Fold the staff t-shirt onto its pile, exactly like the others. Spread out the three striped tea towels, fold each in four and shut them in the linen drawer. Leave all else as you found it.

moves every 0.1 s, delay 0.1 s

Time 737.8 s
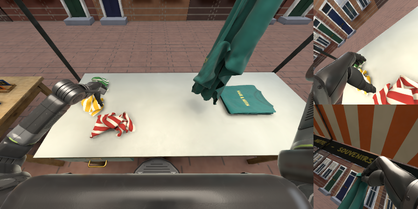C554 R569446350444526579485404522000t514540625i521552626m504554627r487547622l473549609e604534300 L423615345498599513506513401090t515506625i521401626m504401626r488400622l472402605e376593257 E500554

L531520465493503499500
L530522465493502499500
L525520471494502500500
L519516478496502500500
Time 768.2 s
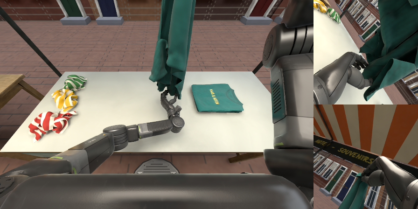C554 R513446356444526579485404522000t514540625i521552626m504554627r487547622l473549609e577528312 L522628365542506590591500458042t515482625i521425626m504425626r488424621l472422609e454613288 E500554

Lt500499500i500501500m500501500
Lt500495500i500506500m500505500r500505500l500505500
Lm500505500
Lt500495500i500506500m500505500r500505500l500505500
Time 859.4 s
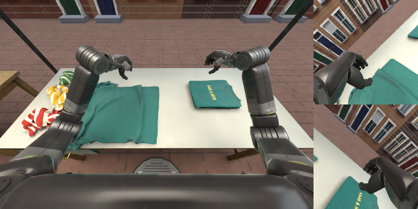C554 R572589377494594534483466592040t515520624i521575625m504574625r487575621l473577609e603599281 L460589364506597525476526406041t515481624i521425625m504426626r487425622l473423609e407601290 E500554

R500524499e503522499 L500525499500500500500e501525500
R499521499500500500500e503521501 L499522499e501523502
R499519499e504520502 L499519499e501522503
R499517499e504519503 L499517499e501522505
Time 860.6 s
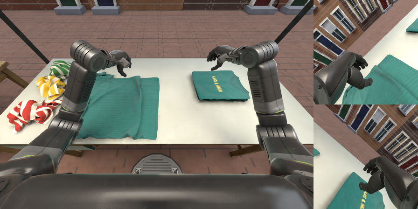C556 R570587374494594533482466592041t515519624i521575625m504575625r487575621l473577609e605596279 L461588359507597524475525407041t515481624i521425625m504426626r487425622l473423609e407601288 E500554

R463507513498495499500m500507500r500507500 L518521480497508502500
R457509515497494499500 L521524476497510502500m500494500
R455512516497493499500 L522526473497511502500
R455513516497493498500 L522525471496511502500
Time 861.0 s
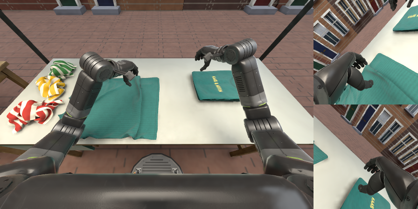C556 R553592380492596529473470592055t515512624i521582625m504582625r487582621l473584609e596596288 L469598350507598520462521410054t515488624i521419625m504418626r487418622l473416609e408606283 E500554

R456515516497493499500 L521525470496511502500
R457517516497492499500 L520525469496511502500
R459519515497493499500 L518525468496511502500
R459520515497493499500 L518524468496511502500
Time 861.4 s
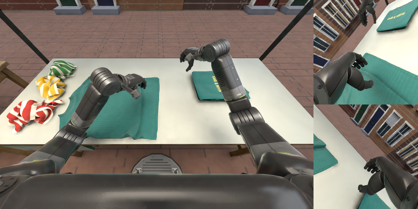C556 R538598386492597523464475590055t515512624i521582625m504582625r487582621l473584609e587596294 L477607339506599514449515415055t515488624i521419625m504418626r487418622l473416609e409610279 E500554

R460520515497493499500 L517524467496511502500
R462521515497493499500 L516523466496511502500
R463522515497493499500 L514523466496511502500
R464523515497493499500 L513522465496511502500
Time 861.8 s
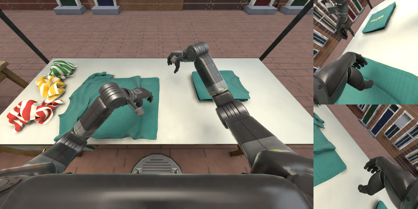C556 R521607393491598517455481587055t515512624i521582625m504582625r487582621l473584609e575594300 L484617325505600507436509424055t515488624i521419625m504418626r487418622l473416609e409614273 E500554

R465525515497494498500 L513522464496510502500
R466526514497495498500 L512522463497510502500
R467530514496495497500 L511522461498510502500
R469532513496495497500 L510520460499509502500
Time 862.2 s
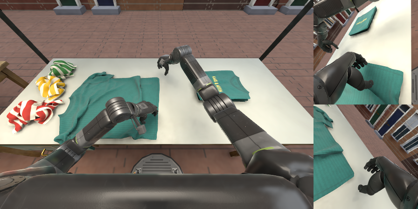C556 R507619399493599511447487584055t515512624i521582625m504582625r487582621l473584609e561590306 L489627310502600502425503434055t515488624i521419625m504418626r487418622l473416609e408617266 E500554

R475528511497496498500 L507516466499507502500
R482520507498498499500e473477508 L505511475499506501500
R492510504499499499500e486484505 L503505487
Re495494502 L502502495499501500500
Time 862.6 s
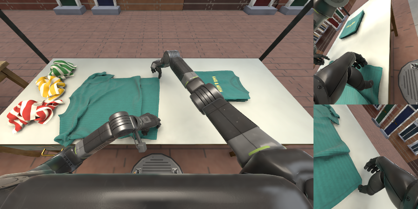C556 R497629403496600506442493581055t515512624i521582625m504582625r487582621l473584609e546581310 L492634298500600501419501442055t515488624i521419625m504418626r487418622l473416609e407620259 E500554

hold
hold
hold
hold
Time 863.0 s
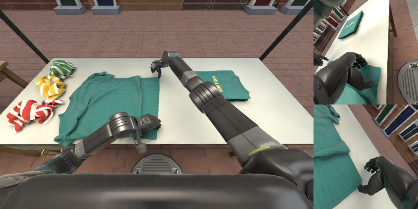C556 R497630403496600506442493581055t515512624i521582625m504582625r487582621l473584609e545579311 L492634297500600500419500442055t515488624i521419625m504418626r487418622l473416609e407620258 E500554

hold
R502498499
L501499500
hold
R500499499 L501499499
hold
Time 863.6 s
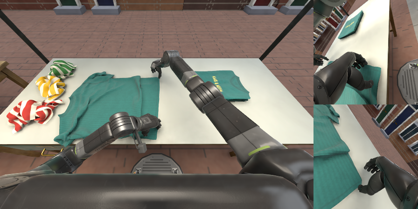C556 R497630403496600506442493581055t515512624i521582625m504582625r487582621l473584609e545580311 L492634297500600500419500442055t515488624i521419625m504418626r487418622l473416609e407620258 E500554

hold
hold
Re496502498
hold
Re493504496
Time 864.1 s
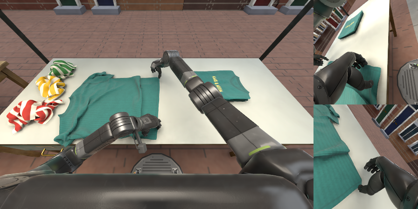C556 R497629403496600506442493581055t515512624i521582625m504582625r487582621l473584609e545580310 L492634297500600500419500442055t515488624i521419625m504418626r487418622l473416609e407620258 E500554

hold
R500504498500499500500t500497500i500503500m500503500r500503500l500503500 L502502498t500502500i500498500m500499500r500498500l500498500
R503512498499497499500 L504507494500498500500
R504517498498495499500m500502500 L506509492500497500500
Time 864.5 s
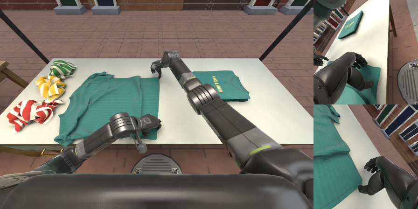C556 R497631403496600505441493581058t515510624i521583625m504583625r487584621l473586609e543581310 L492635297500600500419500442056t515489624i521418625m504417626r487417622l473415609e407620258 E500554

R503516499499495499500 L506509492500497500500
R501514498499496499500e481468506 L505507493501497500500
R502510496499497499500e482468505 L504505494
R501503496e490481502 L502502497
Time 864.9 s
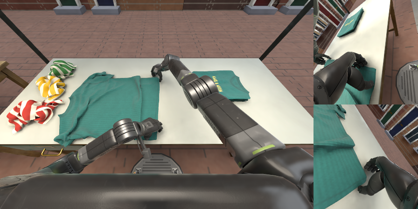C556 R498638402497600503436496576060t515509624i521584625m504584625r487585621l473587609e535569312 L495638294500600500422501438058t515490624i521417625m504417626r487417622l473414609e409622253 E500554

R502500498e498495500
hold
hold
Rt501501500i500499500m500499500r500499500l500499500 Lt500499500i500501500m500501499r501501500l500501500
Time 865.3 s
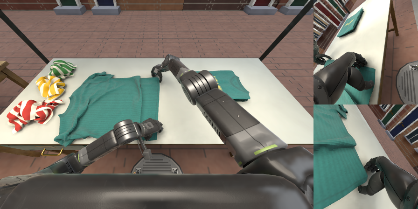C556 R499638402498600502435497576060t515510624i521584625m504584625r487585621l473587609e535568312 L495639294501600500421501438058t515490624i521417625m504417625r487417622l473414609e409622253 E500554

Rt500506500i500494500m500495500r500495500l500495500 Lt500494500i500505500m500505500r501505500l500506500
Rl500495500
Ri500495500m500495500r500495500l500495500 Li500505500m500505500r500505500l500505500
Rt500505500i500495500m500495500r500495500l500495500 Lt500496500i500505500m500505500r500505500l500505500
Rm500495500r500495500l500495500 Lt500496500i500505500m500505500r500505500l500505500
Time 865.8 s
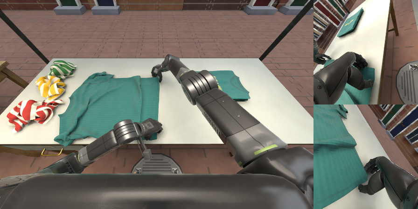C556 R499638402498600502435497576051t515513624i521578625m504579625r487579621l473581609e535568312 L495639294500600500421501438048t515485624i521422625m504423625r488422622l473421609e409622253 E500554

Rt500505500i500496500m500495500r500495500l500495500 Lt500496500i500505500m500505500r500506500l500505500
Ri500496500m500495500r500495500l500495500 Lt500496500i500504500m500505500r500506500l500505500
Rt500505500m500495500r500495500l500495500 Lt501495500i500504500m500505500r500506500l500505500
Rt501505500i500496500m500495500r500495500l500495500 Li500504500m500505500r500506500l500505500
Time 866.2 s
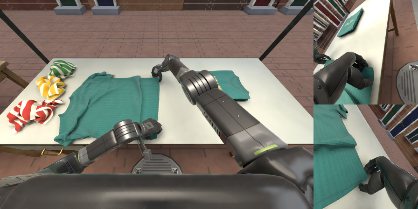C556 R499638402498600502435497576042t514516624i521573625m504572625r487573621l473574609e535568312 L495639294500600500421501438039t514482624i521428625m504429625r488430622l473427609e409622254 E500554

Rt501505500m500495500r500495500l500495500 Lt501495500i500504500m500505500r500506500l500505500
Rt500505500i500496500m500495500r500495500l500495500 Lt500495500i500504500m500505500r500506500l500505500
Rt500505500m500495500r500495500l500495500 L501500499t500495500i500504500m500505500r500506500l500505500
Rt500506500i500497501m500495500r500495500l500495500 Lt500495500i500504500m500505500r500506500l500505500
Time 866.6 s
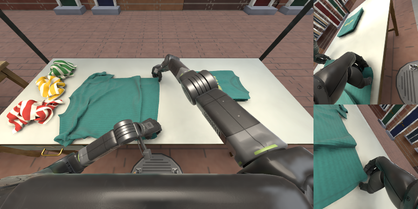C556 R499638402498600502435497576031t515521624i521568625m504565625r487565621l473567609e535568312 L495639294500600500421501438027t515477624i521434625m504435625r488438622l472435609e409622254 E500554

Rt500506500i500497501m500495500r500495500l500495500 Lt500494500i500504500m500505500r500506499l500505500
Rt500506500i500495500m500495500r500495500l500495500 Lt500494500i500504500m500505500r500506499l500505500
Rt500506500i500493500m500495500r500495500l500495500 Lt500494500i500505500m500506500r500506500l500505500
Rt500507500i500493500m500495500r500495500l500495500 Lt501494500i500505500m500506500l500505500
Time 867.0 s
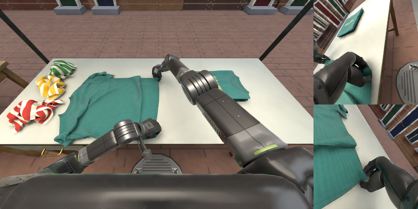C556 R499638402498600502435497576022t515525625i521564626m504560626r487560621l473561609e535568312 L495638294500600500421501438017t514472625i521439625m504441626r488444621l472440609e409622254 E500554

Rt500507500i500494500m500495500r500495500l500495500 Lt501494500i500505500m500506500r500505500l500505500
Rt500507500i500493500m500495500r500495500l500495500 Lt501493500i500505500m500506500r500506500l500505500
Rt500508500i500493500m500494500r500495500l500495500 Lt500493500i500505500m500506500l500505500
Rt500508499i500493499m500494499r500495500l500495500 Lt500493500i500506500m500506500l501505500
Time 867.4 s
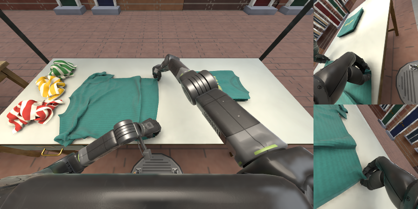C556 R499638402498600502435497576009t515531625i521556626m504553626r487554622l473555609e535568313 L495638294500600501421501438005t515466625i521444626m504448626r488451622l472446609e409622254 E500554

Rt500509499i500492498m500494499r500495500l500495500 Lt500492499i500506499m500505499
Rt500508499r500496500 Lt501493499i500507498
Rt500507499m500497500r500497500 Lt501487497m501505498l500501500
Rt502516495i498492497m500496498l500499500 Lt503476491i499512496m501508496
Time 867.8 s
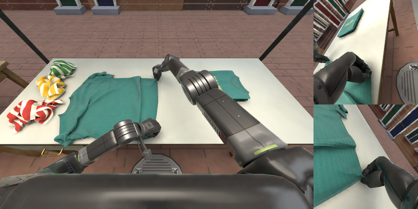C556 R499638402498600502435497576000t515535626i522552626m504549626r487548622l473550609e535568313 L495638294500600501421501438000t514464626i522448626m504450627r488452622l473451609e409622254 E500554

Rt503528489i497485494m501492496 Lt504465484i498517492m501511494
Rt505536483i497481491m501490494 Lt505464482i497519491m501512493
Ri499480491 Lt505464483i498519491
hold
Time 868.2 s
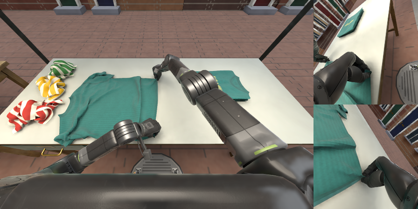C556 R499638402498600502435497576000t515537625i521551626m504548626r487547622l473549609e535568312 L495638294500600501421501438000t514462625i522448626m504450627r488452622l472451609e409622253 E500554

hold
hold
R505497502t504534484e510514498 L505498499
R510493503e520526496 L511494499
R516489502e525528496 L517490500
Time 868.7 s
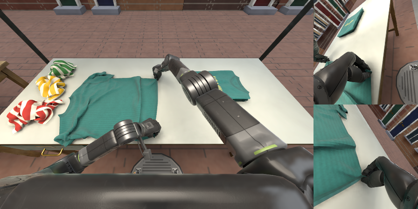C556 R499638402498600503435497576000t515538625i522551626m504548626r487547622l473549609e536570312 L495638294500600501421501438000t514462625i522448626m505450627r488452622l472451609e410622254 E500554

R519486500e525520497 L519488499
R519489499e522511498 L520490499
R519493499e520505500 L521493499
R519496500 L521496499
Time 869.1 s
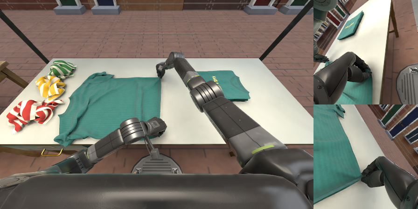C556 R506634403498600503435497576000t515538625i522552626m504548626r487547622l473549609e546579311 L502634294500600500421501438000t514462625i522448626m505449627r488452622l472451609e418625258 E500554

R520498500 L521498499
R519499500 L521499499
R520499500 L521499499
R520498500 L521499499
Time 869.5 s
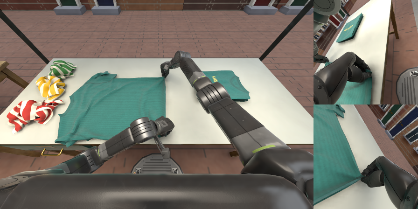C556 R515634403498600502435497576000t515538625i522552626m504548626r487547622l473549609e553581311 L512634294500600500421501438000t514462625i522448626m505449627r488452622l472451609e429626261 E500554

R521498500 L522499499500500500500
R520499500 L522499499
R520499500 L521499500
R520499500 L521499500
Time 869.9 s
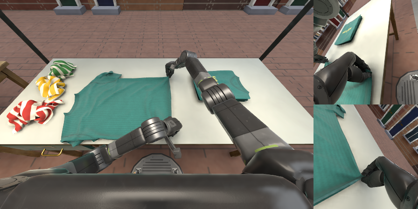C556 R523633404498600503435497576000t515538625i522552626m504548626r487547622l473549609e558582310 L521634294500600500421500438000t514462625i522448626m505449627r488452622l472451609e438627263 E500554

R521499499 L521499500
R521500499 L522500499
R521500500 L522500499
R521499500 L522500500
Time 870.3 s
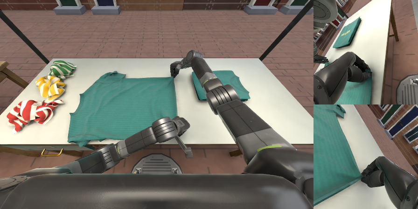C556 R531634404498600503435497576000t515538625i522552626m504548626r487547622l473549609e562582310 L529634294500600500421500438000t514462625i522448626m505449627r488452622l472451609e445626265 E500554

R520499500 L522500500e516494511
R521500499 L523500500e513491518
R521500500 L523500500e512489520
R522500500 L522500500e513488519
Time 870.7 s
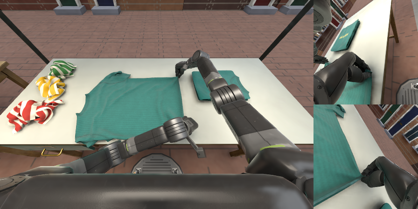C556 R539634404498600503435496576000t515538625i522552626m504548626r487547622l473549609e565581310 L539634295500600500421500438000t514462625i522448626m505449627r488452622l472451609e451624269 E500554

R521499500 L522500500e513487518
R517499499 L517500499e511489515
R512499499 L512499499e508492511
L506499499e505496506
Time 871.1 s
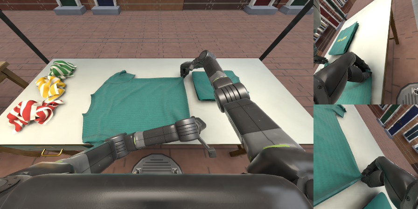C556 R548635405497600503435496576000t515538625i522552626m504548626r487547622l473549609e568579310 L547635295500600500421500438000t514462625i522448626m505449627r488452622l472451609e456619276 E500554

R501498499 L502499499
hold
hold
hold
hold
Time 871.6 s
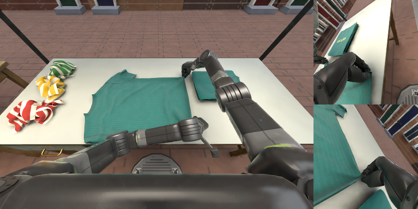C556 R550635405498600502435497576000t515538625i522552626m504548626r487547622l473549609e568579310 L549635295500600500421500438000t514462625i522448626m505449627r488452622l472451609e458618278 E500554

hold
L498499499
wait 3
R499502498 L500504498t504469486i498515494m500509495r499498500l499498500e499499502
R499506498 L501508497t502488494i499501498m499496498r500493500l497490501e497498503
